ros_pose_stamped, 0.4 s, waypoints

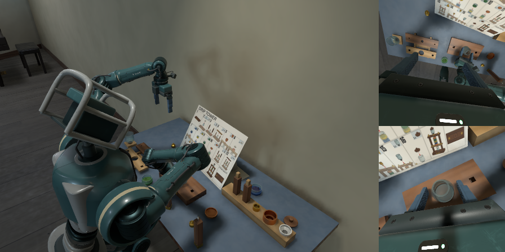R 425 80 77, 66 -18 -72, -26 -97 1, 69. L 466 267 370, 0 1 -100, 0 -100 -1, 110. Base. Camera -98 -717 924, 51 69 -51, 80 -60 -3
right_pose: {position: {x: 0.4253, y: 0.0796, z: 0.0767}, orientation: {x: 0.921, y: -0.118, z: 0.367, w: 0.053}}
right_gripper: {position: 0.0694}
left_pose: {position: {x: 0.4663, y: 0.2673, z: 0.3699}, orientation: {x: -1.000, y: 0.000, z: -0.001, w: 0.003}}
left_gripper: {position: 0.1100}
base: {forward: 0.0000, left: 0.0000, turn_left: 0.000}

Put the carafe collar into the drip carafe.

right_pose: {position: {x: 0.4335, y: 0.0374, z: 0.1368}, orientation: {x: 0.925, y: -0.149, z: 0.345, w: 0.062}}
right_gripper: {position: 0.0654}
left_pose: {position: {x: 0.4662, y: 0.2670, z: 0.3700}, orientation: {x: -1.000, y: 0.000, z: -0.001, w: 0.003}}
base: {forward: -0.0002, left: -0.0001, turn_left: 0.000}
